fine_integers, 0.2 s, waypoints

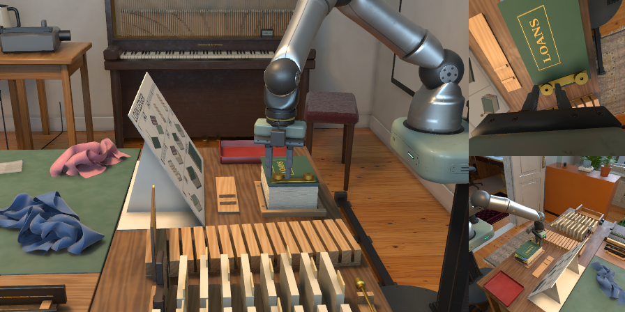R 521 292 101, 0 0 -100, -97 25 0, 32. Base. Camera 689 1434 575, -5 -93 -35, -100 6 1
52118,29212,10055,-19180,24853,43,3183,0,0,0

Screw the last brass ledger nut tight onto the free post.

52149,29175,10008,-24416,19740,43,3183,0,17,0
